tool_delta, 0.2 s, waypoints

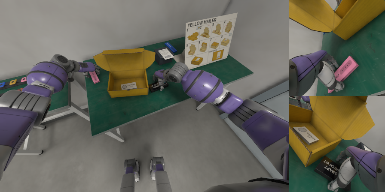R 90 504 396, 0 100 0, -41 0 91, 74, tips 15 2 124, 21 91 126, 4 91 125, -12 92 122. L -369 516 492, -20 93 32, -85 0 -53, 49, tips 15 -14 125, 21 -78 126, 4 -78 125, -13 -79 122. Base. Head -4 59. Camera 1316, 0 86 52, 100 0 0

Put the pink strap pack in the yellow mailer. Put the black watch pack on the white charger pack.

R500500519500500500465t500512500i500489500m500488500r500488500 L502500507500500500473t500496500i500511500m500508500r500511500 B500500500
